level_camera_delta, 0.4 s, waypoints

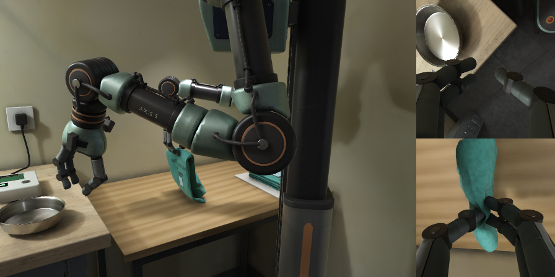R -106 334 1154, 10 99 6, -84 12 -52, 0, tips 0 -9 145, 12 5 148, -12 4 147. L -265 259 639, -27 94 22, 88 34 -34, 22, tips 0 20 145, 12 -19 147, -12 -19 146. Base. Camera 520, 0 24 97, 100 -1 0

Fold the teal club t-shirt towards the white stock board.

R485466495495501508500t500528482i500475486m500479488 L500500500500500500501t500500500i500499500m500500500
